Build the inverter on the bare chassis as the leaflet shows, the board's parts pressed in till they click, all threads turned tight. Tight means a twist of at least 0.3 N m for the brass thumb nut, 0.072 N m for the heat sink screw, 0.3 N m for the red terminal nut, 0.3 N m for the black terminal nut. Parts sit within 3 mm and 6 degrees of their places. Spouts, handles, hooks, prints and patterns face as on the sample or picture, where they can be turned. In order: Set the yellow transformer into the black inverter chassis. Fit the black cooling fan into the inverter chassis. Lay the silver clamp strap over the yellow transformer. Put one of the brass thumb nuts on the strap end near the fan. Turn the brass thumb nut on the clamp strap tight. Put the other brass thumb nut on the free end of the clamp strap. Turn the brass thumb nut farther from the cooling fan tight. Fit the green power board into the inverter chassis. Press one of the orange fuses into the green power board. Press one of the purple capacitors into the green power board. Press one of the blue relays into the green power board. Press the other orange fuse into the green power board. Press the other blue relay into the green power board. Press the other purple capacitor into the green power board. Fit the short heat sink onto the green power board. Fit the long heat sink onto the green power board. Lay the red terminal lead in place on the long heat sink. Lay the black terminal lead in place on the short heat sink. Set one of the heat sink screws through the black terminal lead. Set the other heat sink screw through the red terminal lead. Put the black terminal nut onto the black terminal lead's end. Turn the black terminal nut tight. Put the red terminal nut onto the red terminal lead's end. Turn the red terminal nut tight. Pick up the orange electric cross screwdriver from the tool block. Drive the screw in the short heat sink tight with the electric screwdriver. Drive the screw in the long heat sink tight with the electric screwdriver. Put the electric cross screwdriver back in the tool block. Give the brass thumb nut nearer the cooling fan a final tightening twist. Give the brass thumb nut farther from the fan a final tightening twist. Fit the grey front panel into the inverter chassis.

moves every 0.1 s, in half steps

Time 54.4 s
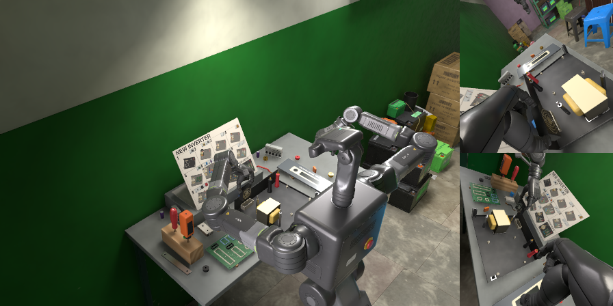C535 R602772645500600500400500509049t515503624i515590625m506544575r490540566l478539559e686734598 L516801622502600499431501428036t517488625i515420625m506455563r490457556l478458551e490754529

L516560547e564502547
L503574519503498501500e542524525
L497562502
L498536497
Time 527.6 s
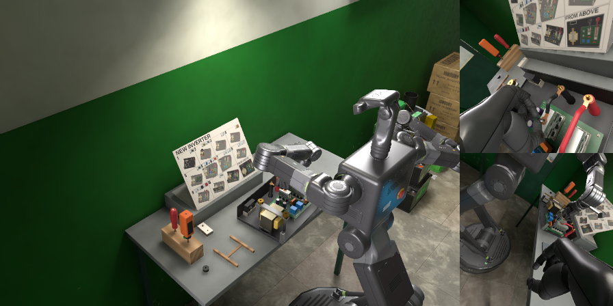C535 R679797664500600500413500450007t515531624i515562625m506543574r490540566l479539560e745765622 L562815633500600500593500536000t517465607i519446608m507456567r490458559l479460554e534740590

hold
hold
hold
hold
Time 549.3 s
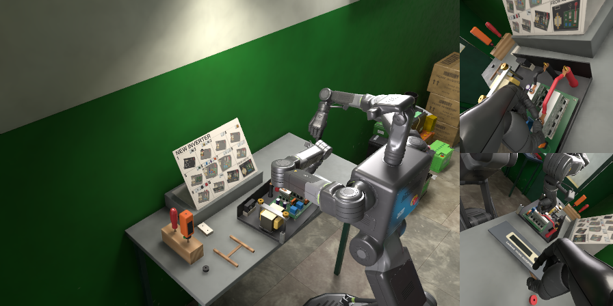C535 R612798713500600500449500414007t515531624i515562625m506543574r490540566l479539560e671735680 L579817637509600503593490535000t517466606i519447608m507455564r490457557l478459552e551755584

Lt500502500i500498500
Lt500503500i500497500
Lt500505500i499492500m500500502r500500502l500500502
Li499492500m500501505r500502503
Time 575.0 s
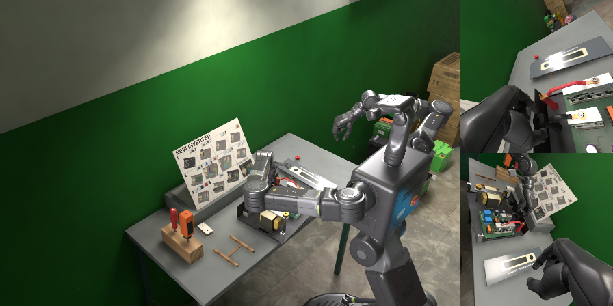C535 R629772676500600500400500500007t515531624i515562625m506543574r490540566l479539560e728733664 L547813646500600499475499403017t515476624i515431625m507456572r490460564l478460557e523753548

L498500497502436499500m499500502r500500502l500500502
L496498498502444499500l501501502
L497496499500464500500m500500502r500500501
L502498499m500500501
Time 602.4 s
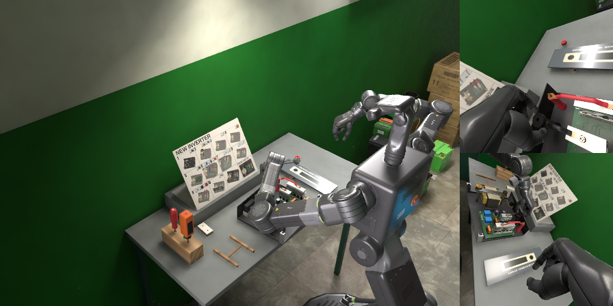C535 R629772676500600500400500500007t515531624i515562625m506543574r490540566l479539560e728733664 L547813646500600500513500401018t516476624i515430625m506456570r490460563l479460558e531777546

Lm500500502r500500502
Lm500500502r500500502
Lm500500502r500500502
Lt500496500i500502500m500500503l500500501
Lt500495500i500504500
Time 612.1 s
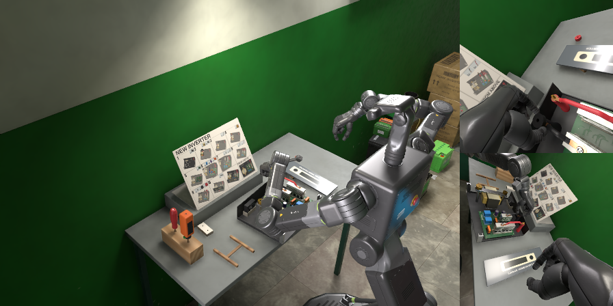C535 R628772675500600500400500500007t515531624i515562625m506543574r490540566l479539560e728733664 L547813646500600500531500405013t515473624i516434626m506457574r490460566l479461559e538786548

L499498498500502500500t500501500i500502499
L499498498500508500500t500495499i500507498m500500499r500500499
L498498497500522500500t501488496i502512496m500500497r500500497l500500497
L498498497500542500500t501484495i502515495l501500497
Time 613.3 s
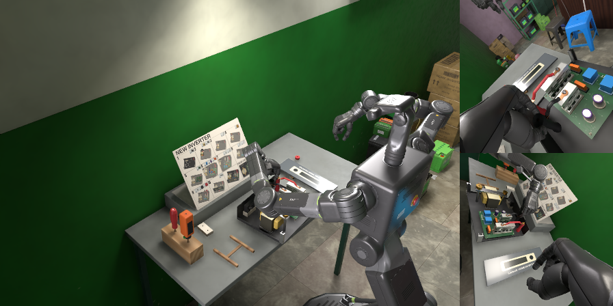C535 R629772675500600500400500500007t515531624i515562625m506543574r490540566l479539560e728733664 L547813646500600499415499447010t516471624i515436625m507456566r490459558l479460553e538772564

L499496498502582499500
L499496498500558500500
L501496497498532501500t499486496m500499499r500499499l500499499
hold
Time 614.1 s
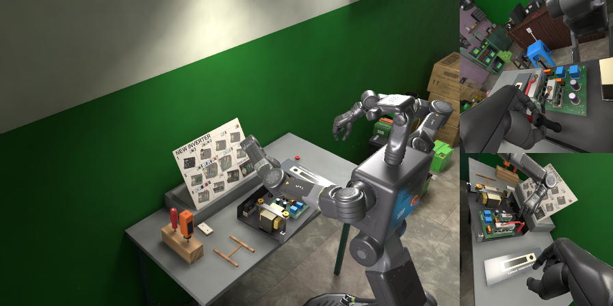C535 R628772675500600500400500500007t515531624i515562625m506543574r490540566l479539560e728733664 L547813646500600500400500499011t516471624i515435625m507456563r490458556l478458551e546763578

L498500497500476500500t500502500
L498500497500444500500t500502500i500499500
L500500496500416500500t500502500i500499500
L498498494500400500500
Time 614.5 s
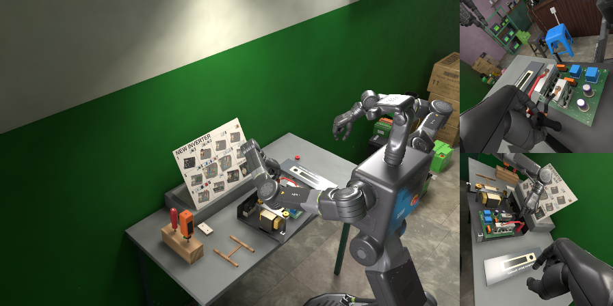C535 R628773676500600500400500500007t515531624i515562625m506543574r490540566l479539560e728733664 L546814646499600499408499462014t516474624i515433625m507455563r490458556l478458551e539771566

L500498496500396500500e467546407
L501498497502396499500
L503500498502398499500i500501499
L503498498502398499500e513544461
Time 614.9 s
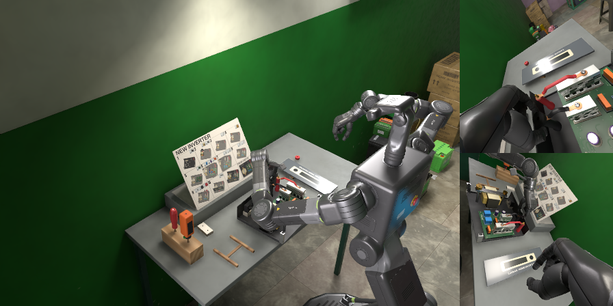C535 R628772675500600500400500500007t515531624i515562625m506543574r490540566l479539560e728733664 L546814646499600499460499408015t516474624i515432625m507455563r490458556l478458551e534779549

L502498496500398500500
L501498497502412499500
L499498498502432499500
L499498498500462500500t500501500i500499500m500501505r500502503l500501501
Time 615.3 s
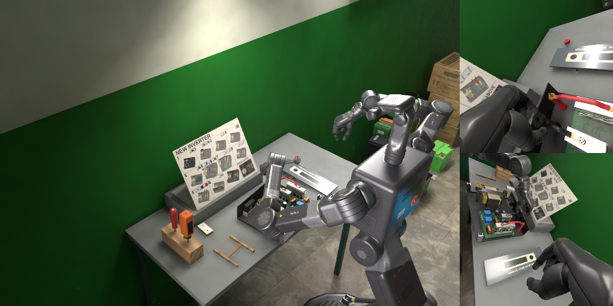C535 R629772676500600500400500500007t515531624i515562625m506543574r490540566l479539560e728733664 L547814646500600500522500403015t516474624i515432624m507455563r490458556l478458551e538787547

L499498498498486501500i500498501m500502507r500502506l501502506
Lt499502501m500502507r500500505l500501504
L499498498500500500500m499500506r500500503l500501503
Lt499500500i500501500m499499505r500500505l500501505
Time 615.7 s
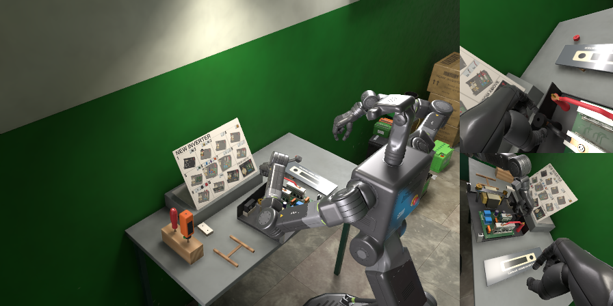C535 R628772676500600500400500500007t515531624i515562625m506543574r490540566l479539560e728733664 L546813646500600500528500404017t515476624i515430625m507458571r490459562l478460555e539787548

Lt500494500i500505500
Lm500499502
Li500505500
L501500497500502500500t500501500i500506500
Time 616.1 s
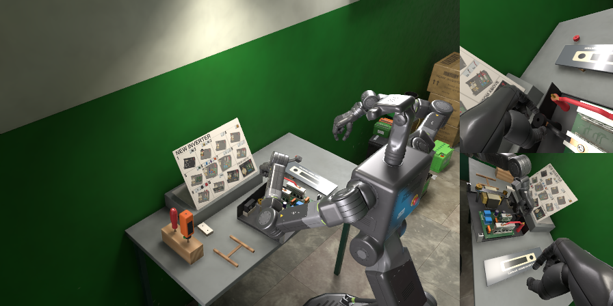C535 R629772675500600500400500500007t515531624i515562625m506543574r490540566l479539560e728733664 L547813646500600500528500404012t515472625i515434626m506457574r490460566l478461560e539787548

L499500498500504500500t500499500i500501500
L498500497500506500500t501493498i501506498m500500499r500500499l501500499
L500498496500518500500t501486496i502511496m500500497r500500497l501500497
L501498497500536500500t501483495i502515495
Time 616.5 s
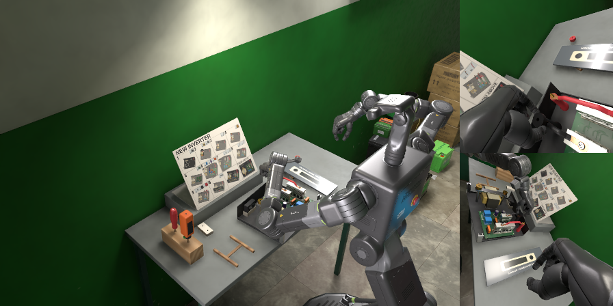C535 R629772676500600500400500500007t515531624i515562625m506543574r490540566l479539560e728733664 L547814646500600500522500402010t516471624i515435625m506456573r490460565l479461559e538787547

L501498497500562500500i502516495m500500497r500500497l501500497
L501498497500586500500m500500497r500500497l501500497
L499498498500596500500m500500497e489472524
L499498498499600498500m500500497r499500497l500500498
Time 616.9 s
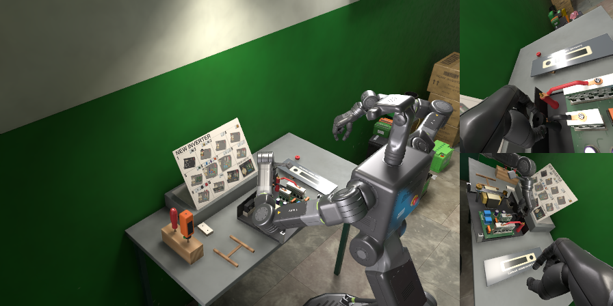C535 R628772675500600500400500500007t515531624i515562625m506543574r490540566l479539560e728733664 L546814646499600499466499406009t516470624i515436625m506456569r491460561l480461555e535781549

L501498497501602497500m500500497r499500497l500500498
L501498497502602499500
L500498496502602499500t500486496m500500497r500499497l500499498
L500498496500600500500
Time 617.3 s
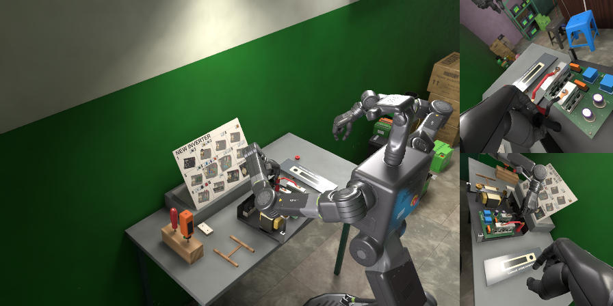C535 R628772676500600500400500500007t515531624i515562625m506543574r490540566l479539560e728733664 L547814646500600500411500455009t516470624i515436625m506456566r490460558l479461553e538773564

L500498496501584502500m500500497
L498498497501562502500m500499498r500499499l500499499
L498496497500536500500
L498496497500514500500
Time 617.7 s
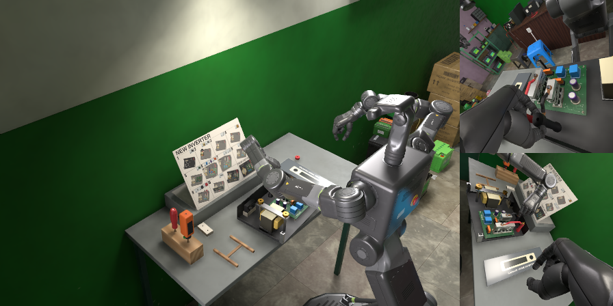C535 R629772676500600500400500500007t515531624i515562625m506543574r490540566l479539560e728733664 L547814646501600500400501501010t515470624i515436625m506455563r490459557l478459551e547763579

Lr500499499l500499499
hold
L500498496t500488497i502514496l500499500
Lt500495499i501506499l500500501
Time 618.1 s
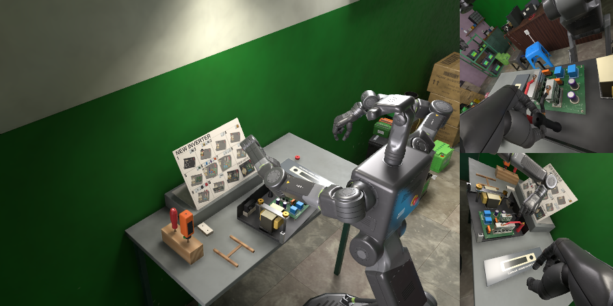C535 R628772676500600500400500500007t515531624i515562625m506543574r490540566l479539560e728733664 L547814646500600500400500503010t515470624i515435625m506455563r490458556l478458551e547762579

L500498496500498500500t500501500i500499500r500501501
L500498496500490500500i500499500l500501500
L501498497500480500500t500502500i500499500
L499498498501452502500t500502500i500498500
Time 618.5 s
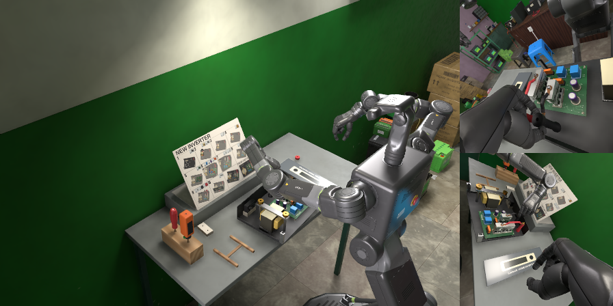C535 R628772676500600500400500500007t515531624i515562625m506543574r490540566l479539560e728733664 L547814646500600500400500495013t515472624i515433626m506455563r490459557l478459551e545764577

L498498497501422502500t500503500i500497500
L500498496500404500500e455558403
L501498497502398499500i500498499
L502498496502396499500i500500499m500500501r500500501l501500501
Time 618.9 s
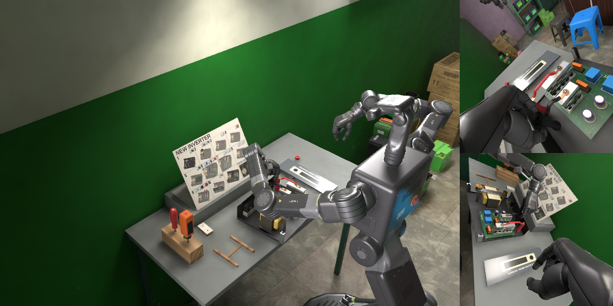C535 R628772675500600500400500500007t515531624i515562625m506543574r490540566l479539560e728733664 L546814646499600499418499443017t515475624i515430626m506455563r490459557l478459551e536776558

L503498498502396499500t500501500m500501505r500501502l501501503
L503498498502396499500m500500506r500501506e509544454
L503498498502394499500t500501500i500500501m500500506r500501504l501501505e525550477
L499496498502406499500m500501506r500500503l500501504
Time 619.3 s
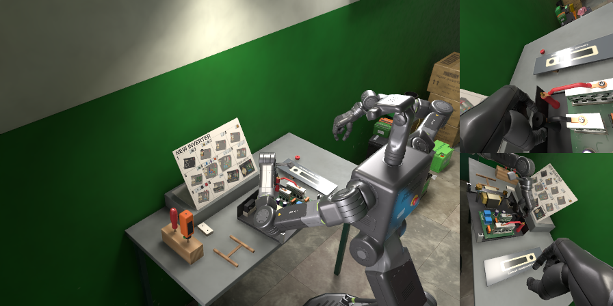C535 R629772676500600500400500500007t515531624i515562625m506543574r490540566l479539560e728733664 L547814646500600499481499402017t515475624i515430625m506456568r490460561l479460554e537785547

L499496498500426500500r500500502l500500503
L499498498500452500500m500501503l500500502
L499498498500478500500m500500502r500500502
Lr500500502l500500502
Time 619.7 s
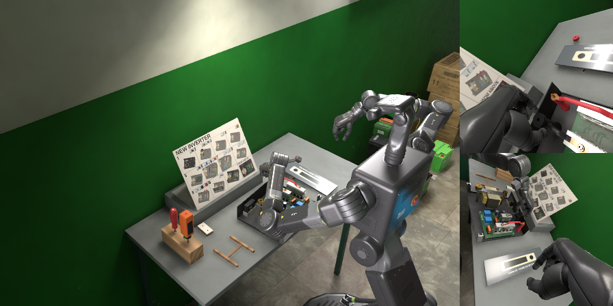C535 R629772676500600500400500500007t515531624i515562625m506543574r490540566l479539560e728733664 L546814646500600500528500404017t515476624i515430626m507457573r491460564l479461558e540789548

hold
Lr500500502
Lt500496500i500507499
L501500497
Lt500496500i500506500
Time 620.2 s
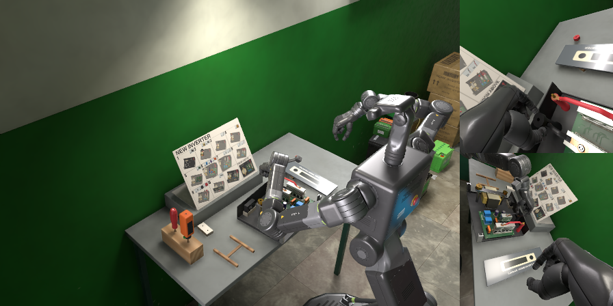C535 R628772675500600500400500500007t515531624i515562625m506543574r490540566l479539560e728733664 L546814646500600500529500404014t515474624i515433625m507457574r491460566l478461560e540789548

L501500497500502500500t500499500i500499500
Lt501495499i501506499m500499500r500500499
L501498497500504500500t501490497i502512496m500500497r500500497l501500497
L501498497500514500500t502485496i503516495
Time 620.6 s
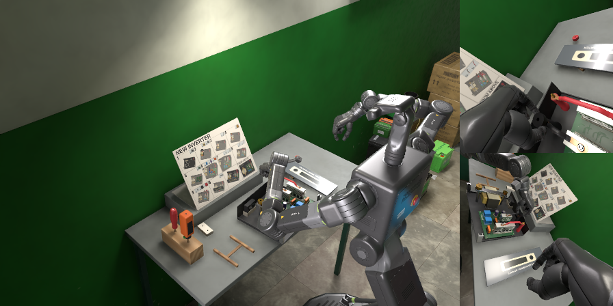C535 R628772675500600500400500500007t515531624i515562625m506543574r490540566l479539560e728733664 L547814646500600500528500404012t515472624i515434625m507457574r491460566l478461559e540789548

L499498498500532500500m500500497r500500497
L501498497500556500500i502515495m500500497r500500497l501500498
L501498497500580500500t501486496m500500497l500500498
L501498497499594498500m500500497r500500497l500500498
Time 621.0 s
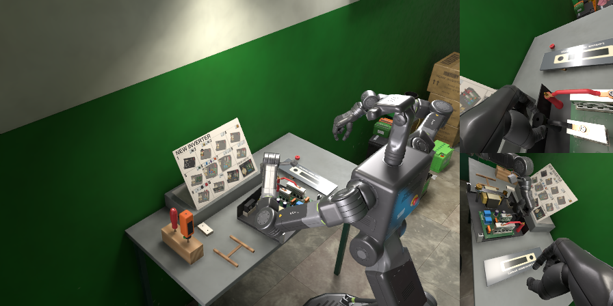C535 R628772675500600500400500500007t515531624i515562625m506543574r490540566l479539560e728733664 L547814646499600499488499401010t516471624i515436625m507457569r491460561l479461556e537785547

L500498496501600497500m500500497r499500497l500500498
L501498497502602499500
L501498497502600499500t500487496m500500497r500499498l500499498
L500498496500600500500
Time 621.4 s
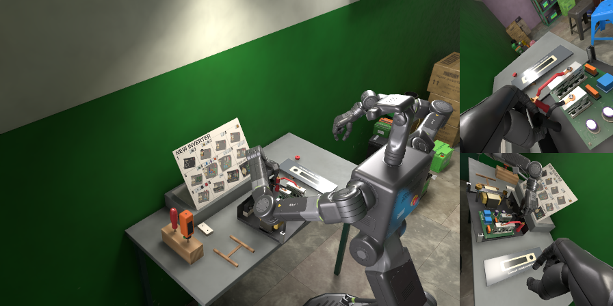C535 R628772676500600500400500500007t515531624i515562625m506543574r490540566l479539560e728733664 L546814646500600499424500435009t516470624i515435625m507457566r490460559l479460553e537776558

L500498496500602500500
L500498496502590499500i503516495m500499498r499499498l500499498
L500498496502570499500
L500498496501546502500
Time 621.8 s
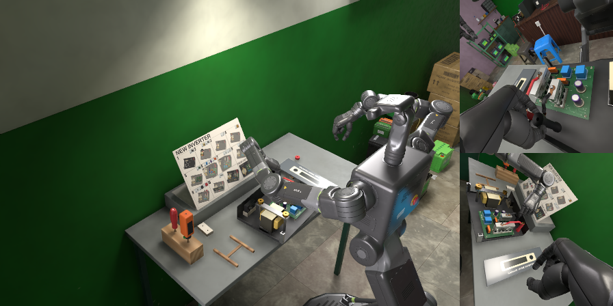C535 R628773676500600500400500500007t515531624i515562625m506543574r490540566l479539560e728733664 L547814646501600500400501493010t516470624i515435625m507456563r490459556l478459551e545765576

Lt499487496m500499499r500498499l500499500
hold
L498496497500500500500
L498498497
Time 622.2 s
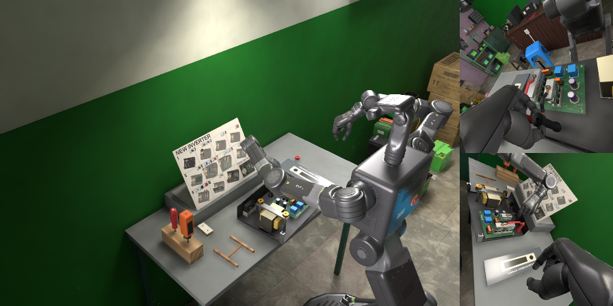C535 R628772675500600500400500500007t515531624i515562625m506543574r490540566l479539560e728733664 L547814646500600500400500502010t515470624i516435625m507455562r490457556l478458551e547762579

hold
Lt501494498i501508498
Lt499500500i499500500
L500496496500492500500t500501500i500499500
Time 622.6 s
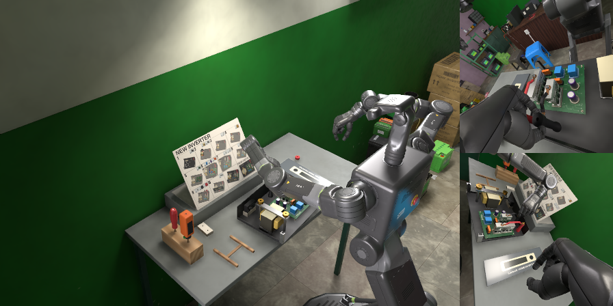C535 R629772676500600500400500500007t515531624i515562625m506543574r490540566l479539560e728733664 L547814646500600500400500502011t515471624i515434625m507455562r490457556l478458551e547762579

L500496496500484500500t500502500i501499500
L501498497500464500500t500502500i501499500
L501500497500434500500
L501498497500412500500i500499500
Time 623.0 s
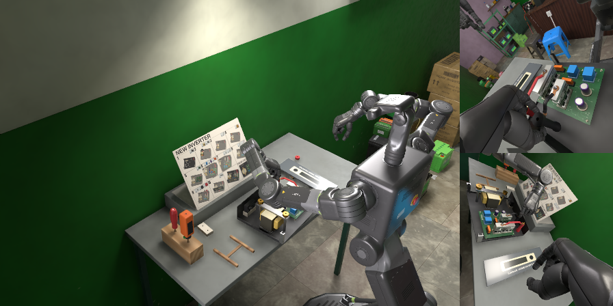C535 R628772676500600500400500500007t515531624i515562625m506543574r490540566l479539560e728733664 L546814646500600499406499466015t514473624i516432625m507455562r490457556l478458551e542769570

L500498496500400500500
L501498497503396501500t501501500m500500501
L502498499502396499500t500502500m500501504r500501502l500501501
L502496499502398499500
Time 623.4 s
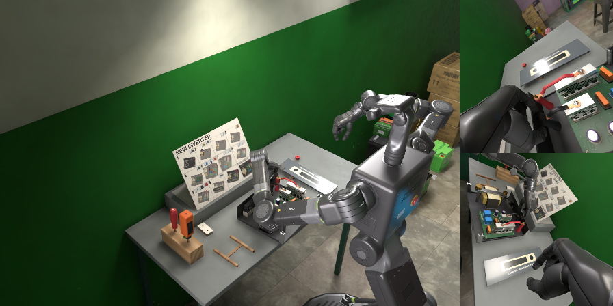C535 R628772675500600500400500500007t515531624i515562625m506543574r490540566l479539560e728733664 L546814646499600499448499415016t515474624i516431625m507455564r490457556l478458551e536781552

L503496498500400500500t500501500i499500500m500501503r500500503l500501501
L503498498500402500500m500501505r500500504l501503503
L502498499502416499500t500501501m499500506r500501503l501502504
L499498498502438499500m499500506r500501502l501501505
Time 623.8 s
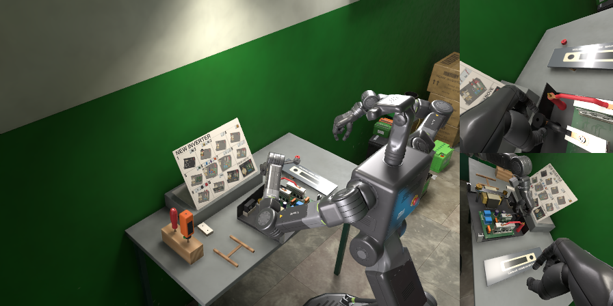C535 R629772676500600500400500500007t515531624i515562625m506543574r490540566l479539560e728733664 L547814646500600500514500401017t514475624i515431625m507457570r490458561l478461555e538787547

L499498498500466500500m500501503r500502504l501500504
Lm500500502l500499503
Lr500501503l500500502
L499498498500500500500m500499501r500500502
hold
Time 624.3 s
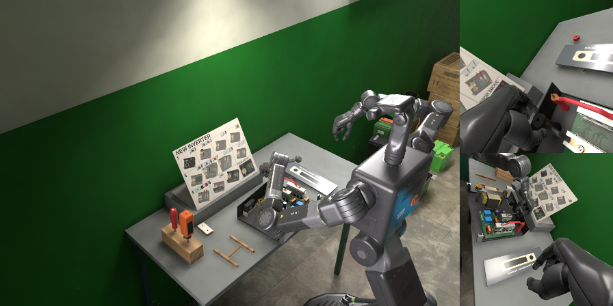C535 R628772675500600500400500500007t515531624i515562625m506543574r490540566l479539560e728733664 L547814646500600500529500404017t514476625i515431625m506457574r490460565l478461559e540788548

L501496497m500500501
hold
L499496498
hold
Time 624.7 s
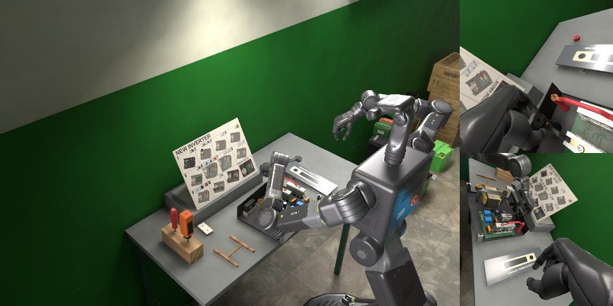C535 R629772676500600500400500500007t515531624i515562625m506543574r490540566l479539560e728733664 L547813646500600500529500404017t514476625i515431625m506457574r490460566l478461559e540788548

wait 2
Lt501494500i500505500
hold
L501498497500502500500t500494500i500506500
Lt500500499i500506500
